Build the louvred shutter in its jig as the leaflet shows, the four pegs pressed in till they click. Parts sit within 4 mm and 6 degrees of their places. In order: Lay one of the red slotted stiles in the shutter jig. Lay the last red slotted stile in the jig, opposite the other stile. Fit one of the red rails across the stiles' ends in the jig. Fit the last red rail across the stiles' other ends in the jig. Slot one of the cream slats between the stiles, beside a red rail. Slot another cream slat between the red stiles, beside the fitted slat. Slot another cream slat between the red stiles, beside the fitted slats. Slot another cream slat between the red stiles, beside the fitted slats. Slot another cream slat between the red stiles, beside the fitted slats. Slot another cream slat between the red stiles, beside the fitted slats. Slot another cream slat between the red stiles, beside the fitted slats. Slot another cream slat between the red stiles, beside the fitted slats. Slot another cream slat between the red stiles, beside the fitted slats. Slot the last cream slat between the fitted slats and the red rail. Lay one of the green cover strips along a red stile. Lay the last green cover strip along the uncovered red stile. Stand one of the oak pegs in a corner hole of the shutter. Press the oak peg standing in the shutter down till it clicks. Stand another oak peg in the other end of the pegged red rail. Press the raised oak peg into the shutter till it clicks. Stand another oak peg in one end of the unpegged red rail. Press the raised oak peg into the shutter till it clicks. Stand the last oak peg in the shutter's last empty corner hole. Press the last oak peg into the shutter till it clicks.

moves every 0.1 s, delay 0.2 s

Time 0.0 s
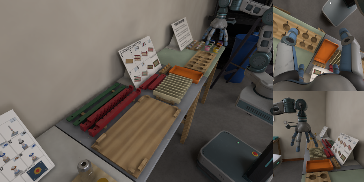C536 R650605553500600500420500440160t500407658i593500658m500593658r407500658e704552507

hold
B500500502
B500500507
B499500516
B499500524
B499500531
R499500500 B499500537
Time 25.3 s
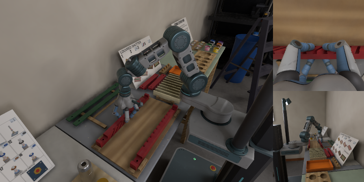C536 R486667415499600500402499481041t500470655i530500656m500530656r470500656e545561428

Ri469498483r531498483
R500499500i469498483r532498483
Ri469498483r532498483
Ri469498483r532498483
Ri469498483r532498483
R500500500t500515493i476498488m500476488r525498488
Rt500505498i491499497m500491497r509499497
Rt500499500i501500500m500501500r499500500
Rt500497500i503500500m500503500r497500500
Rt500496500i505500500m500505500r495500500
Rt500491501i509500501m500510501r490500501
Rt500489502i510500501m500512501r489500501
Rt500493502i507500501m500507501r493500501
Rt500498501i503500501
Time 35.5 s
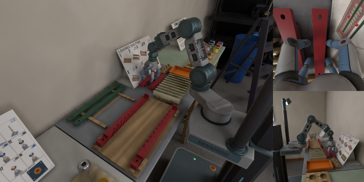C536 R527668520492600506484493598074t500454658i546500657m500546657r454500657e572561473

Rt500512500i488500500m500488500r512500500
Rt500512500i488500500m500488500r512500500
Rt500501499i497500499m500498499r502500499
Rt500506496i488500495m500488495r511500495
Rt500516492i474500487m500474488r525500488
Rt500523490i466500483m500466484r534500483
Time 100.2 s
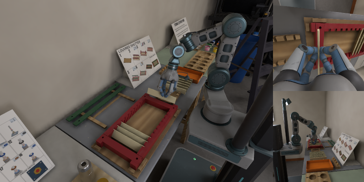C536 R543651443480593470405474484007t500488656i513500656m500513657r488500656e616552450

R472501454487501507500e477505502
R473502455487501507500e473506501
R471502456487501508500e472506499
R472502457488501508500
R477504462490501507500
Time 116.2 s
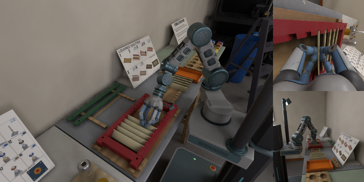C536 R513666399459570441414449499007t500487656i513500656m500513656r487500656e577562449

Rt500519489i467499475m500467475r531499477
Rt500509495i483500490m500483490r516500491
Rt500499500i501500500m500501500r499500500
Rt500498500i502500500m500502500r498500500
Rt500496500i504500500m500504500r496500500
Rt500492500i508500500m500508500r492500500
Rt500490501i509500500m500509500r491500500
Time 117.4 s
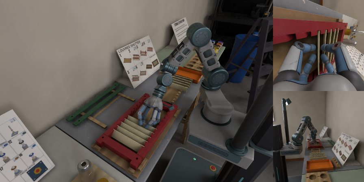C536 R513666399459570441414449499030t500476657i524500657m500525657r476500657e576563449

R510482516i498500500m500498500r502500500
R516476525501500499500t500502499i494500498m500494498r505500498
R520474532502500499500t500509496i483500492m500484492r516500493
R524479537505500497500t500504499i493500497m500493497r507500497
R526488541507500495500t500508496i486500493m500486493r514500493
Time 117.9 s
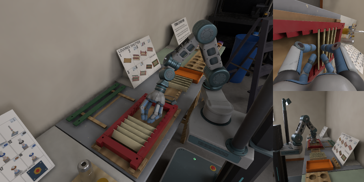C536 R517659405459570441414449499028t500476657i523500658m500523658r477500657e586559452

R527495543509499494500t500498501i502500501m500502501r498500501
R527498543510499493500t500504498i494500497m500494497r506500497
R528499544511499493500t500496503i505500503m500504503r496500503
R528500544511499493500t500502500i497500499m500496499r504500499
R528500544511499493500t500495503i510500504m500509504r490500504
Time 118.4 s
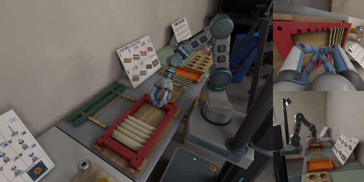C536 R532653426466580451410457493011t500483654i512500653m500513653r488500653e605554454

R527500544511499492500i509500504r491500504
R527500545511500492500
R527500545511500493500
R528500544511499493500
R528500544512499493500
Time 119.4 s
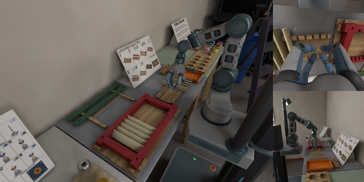C536 R564653473489598485403486480024t500479657i521500658m500521657r479500658e623552449

R518505529508500495500
R512510520506500496500
R507515512
R503514506502500499500
R501509502
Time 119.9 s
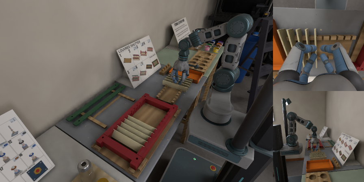C536 R576655490499600498402498479024t500479657i521500658m500521657r479500658e623552450

R499504500
hold
hold
R500500500
hold
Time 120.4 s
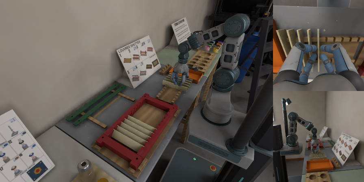C536 R577659491500600500402500479024t500479657i521500658m500521657r479500658e621552452

R500501500
R500504500
R500508500
R500512500e496504507
R499511500
R500507499
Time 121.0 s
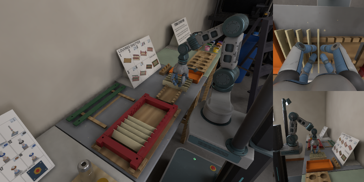C536 R577662491500600500402500479024t500479657i521500658m500521657r479500658e620553453

R500504500
R500502500
hold
Ri498500500r502500500
R500499500500499499500t500504501i495500500m500496501r505500500
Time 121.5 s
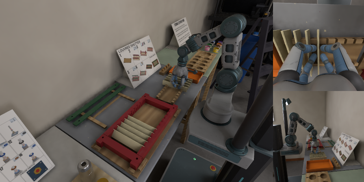C536 R577665491500600500402500479024t500479657i521500658m500521657r479500658e619554455

Ri495500500r505500500
R500500500500500500500t500505500i494500500m500495500r505500500
Rt500506500i494500500m500494500r506500500
Rt500506500i497500500m500494500r501500500
Rt500502499i497500499m500498499r503500499
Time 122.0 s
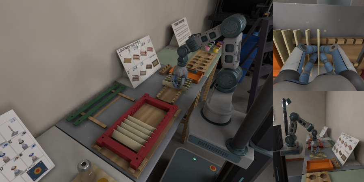C536 R577665491500600500402500478015t500483658i516500658m500517658r484500658e619554455

Rt500510493i482500490m500484490r518500490
Rt500519487i469500479m500471479r531500479
Rt500524484i463500472m500465473r536500472
Rm500466475r535500474
R500498500t500521486i465500473m500467475
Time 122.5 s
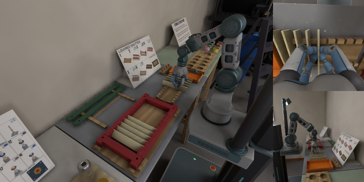C536 R577665491500600500402500478007t500487656i513500657m500513656r487500657e619554455

R500495500
R499486500
R499476499
R497471495499500501500
R493473489497500502500
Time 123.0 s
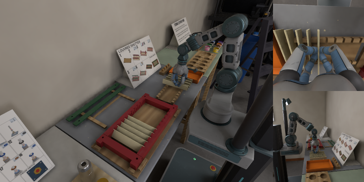C536 R576661491500600500402500478007t500487656i513500657m500513656r487500657e620553453

R487481480494500503500
R481491470492500504500
R476497462490501506500
R473500457488501507500
R472501455487500507500
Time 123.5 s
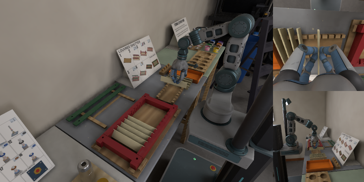C536 R570650481494600492403493479007t500487656i513500657m500513656r487500657e625552449

R471502455487500507500
R471502455487501508500
R471502454487501508500
R471501454487500508500
R471501454487500508500
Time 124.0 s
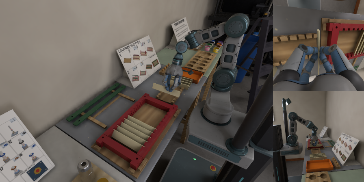C536 R553651457481594472404476484007t500487656i513500657m500513656r487500657e621552451

R472502454487501508500
R472502454487501508500
R472501454488500507500
R472501455488500507500e475508504
R475504460489501507500t500520487r534500474e476509502
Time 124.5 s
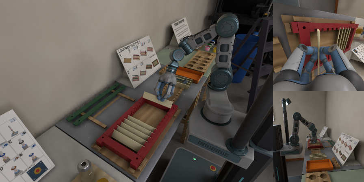C536 R537651433468582453409460491007t500487656i513500657m500513656r487500657e610553454

R480506466491501506500e475507501
R483509473494501504500
R487512480
R493510487
R496506494499500501500
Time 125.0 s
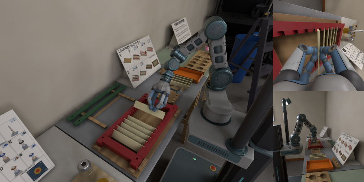C536 R524654415461572442413451498007t500487656i513500657m500513656r487500657e597556455

hold
R499501499
hold
hold
hold
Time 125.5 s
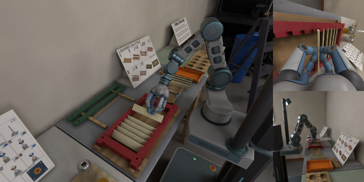C536 R523656413460571441413450499007t500487656i513500657m500513656r487500657e592557455

hold
R499500500
R499501499499500501500
R498503498t500520488i464500472
R498504497
R497504496
R498504496
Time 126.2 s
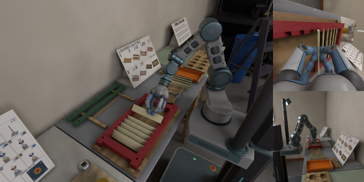C536 R522657412460570441414449499007t500487656i513500657m500513656r487500657e591558455

R498504497
R498504497
R498504496
R498504496
R498504496
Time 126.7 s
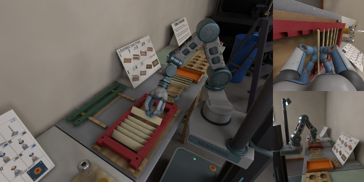C536 R521660410460570441414449499007t500487656i513500657m500513656r487500657e588559454

R498504497
R498504497
R498503497
R498504497
R498504497
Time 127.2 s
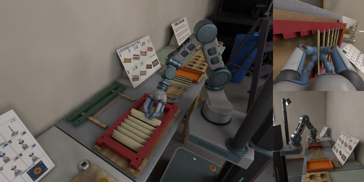C536 R519662408460570441414449499007t500487656i513500657m500513656r487500657e585560454

R498504496
R498504496
R498504496
R498504497
R498504497
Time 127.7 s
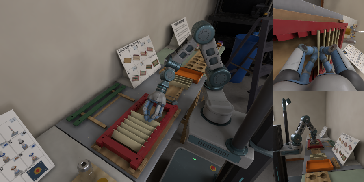C536 R518664407460570441414449499007t500487656i513500657m500513656r487500657e583561453

R498504497
R499503497
Rt500519489i464500471m501467475
hold
hold
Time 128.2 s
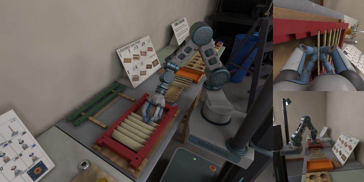C536 R517666405459570441414449499007t500487656i513500657m500513656r487500657e580562452

Rt500513493i475500483m501477485r524500484
Rt500503499i494500497m500494497r506500497
Rt500498500i502500500m500502500r498500500
Rt500497500i503500500m500503500r497500500
R499500500t500493500i507500500m500506500r493500500
Rt500491500i509500500m500508500r491500500
Rt500492501i508500500m500508501r491500500
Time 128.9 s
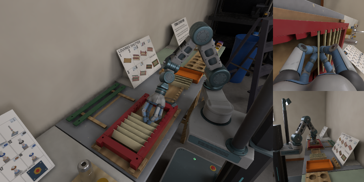C536 R517666405460570441414449499013t500484656i516500657m500516657r484500657e580562452

Rt500497501i504500500m500504501r496500500
R500499500i501500500
R501497502r501500500
R504494506
R509486513
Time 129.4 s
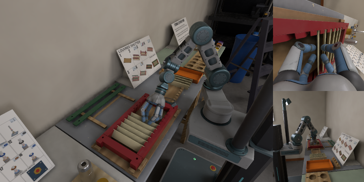C536 R517665405460570441414449499029t500476657i524500657m500524658r476500657e580562452

R513478520t500501500i499500500m500498500r501500500
R518475529502500499500t500506498i491500497m500490496r508500497
R522477535504500497500t500501499i498500499m500497499r501500499
R525484540507500496500t500507497i490500496m500490495r510500496
R526492543509499495500t500499501i501500501m500501501r499500501
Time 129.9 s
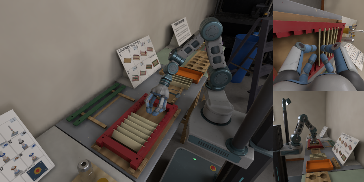C536 R524656415460571442413450498020t500480657i520500656m500519656r480500656e592557455

R527497544510499493500t500504499i494500498m500494498r506500498
R527499544510499493500t500497502i505500503m500506503r495500503
R527500544510499493500
R528500545511500493500i505500502
R527500545511500493500
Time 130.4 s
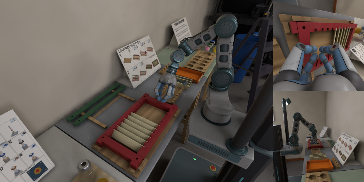C536 R540653438468583454409460491017t500481656i518500656m500517656r482500656e610553455

R528500544511499493500t500499500
R528500544511499492500
R527500545512500492500
R527500545512500493500
R527500545511499493500
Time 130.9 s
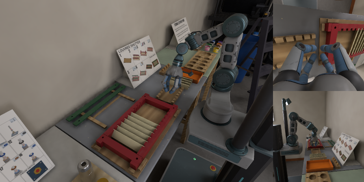C536 R556653461480593471405474484023t500479657i521500657m500521657r479500658e619552452

R528500544511499493500
R527500544511500493500
R526500542511500493500
R524501539511500493500
R520504533509500494500
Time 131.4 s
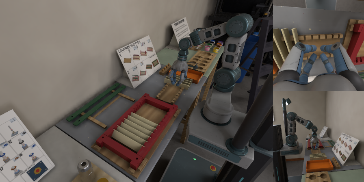C536 R572653484492599488403490480024t500478657i521500657m500521657r479500658e624552451

R515507524507499496500
R509512515e497504507
R504515508503500498500e496504508
R502511504
R500506501
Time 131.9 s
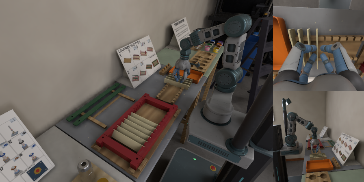C536 R581657497499600499402499478024t500478657i521500657m500521657r479500658e623553453

hold
hold
hold
R500503500
R500506500
R500511500
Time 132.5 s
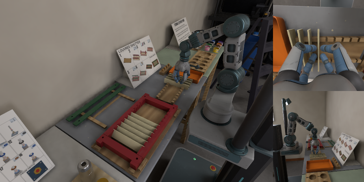C536 R581659498500600501402500478024t500478657i521500657m500521657r479500658e622553454

R499514500
R500511500
R500506500
R500502500
hold
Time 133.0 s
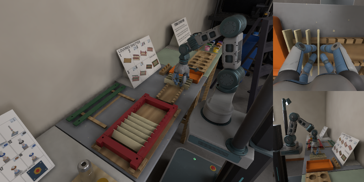C536 R581665498501600500402501478024t500478657i521500657m500521657r479500658e620554457

hold
Rt500505500i495500500m500495500r505500500
hold
Rt500505500i495500500m500495500r505500500
Rt500505500i495500500m500495500r505500500
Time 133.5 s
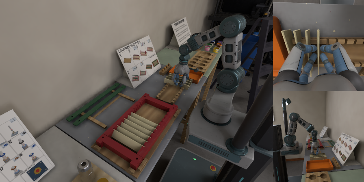C536 R581665498500600501402501478019t500481657i519500657m500519658r481500658e619554457

Rt500505500i495500500m500495500r505500500
Rt500504498i494500497m500493497r507500497
Rt500512492i480500487m500479487r520500487
Rt500521486i468500477m500468476r532500477
R500499500t500523485i466500475m500465474r534500474
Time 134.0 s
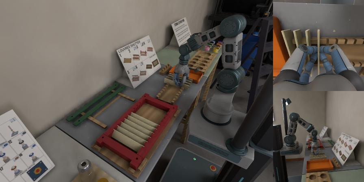C536 R581665498500600501402500478011t500485658i515500658m500515658r485500658e619554457

R500496499m500467475
R500487499t500521486
R499477499499500501500
R497472496498500501500
R494473490497500501500
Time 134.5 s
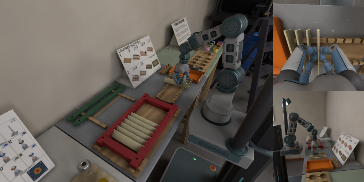C536 R581661498500600501402500478007t500487656i513500656m500513656r487500656e621554456

R488480481495500503500
R481489471492501504500
R477496463490501506500
R474500457488500507500
R472501455488500507500
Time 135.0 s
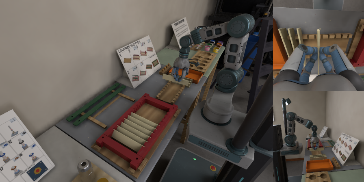C536 R574651488494600492402493479007t500487656i513500656m500513656r487500656e625552450

R471501455487501507500
R471501454487501508500
R472501454487500508500
R472501454487500508500
R471502455487501508500
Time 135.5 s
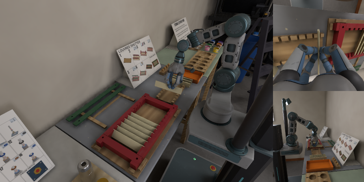C536 R558651464481594472404476483007t500487656i513500656m500513656r487500656e622552451

R471502455487501508500
R472501454487501507500
R472501454487500507500
R472501455488500508500e477506505
R475503459489501507500e477508504
